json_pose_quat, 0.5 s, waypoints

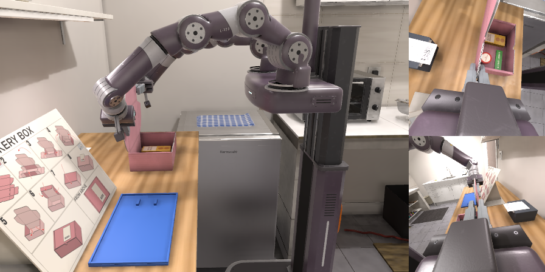R 578 -102 1149, 3 100 1, 100 -3 1, 9. L 577 150 1063, 3 -71 -71, -100 -4 -1, 9. Base. Camera 329 1149 1378, -1 -95 -32, -100 2 -1
{"right": {"position": [0.578, -0.102, 1.149], "rotation": [0.493, -0.504, -0.493, -0.510], "gripper": 0.009}, "left": {"position": [0.577, 0.150, 1.063], "rotation": [0.263, 0.665, -0.642, 0.277], "gripper": 0.009}, "base": [0.000, 0.000, 0.000]}

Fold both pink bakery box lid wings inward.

{"right": {"position": [0.578, -0.101, 1.150], "rotation": [0.492, -0.504, -0.494, -0.510], "gripper": 0.010}, "left": {"position": [0.574, 0.150, 1.063], "rotation": [0.258, 0.678, -0.627, 0.283]}}
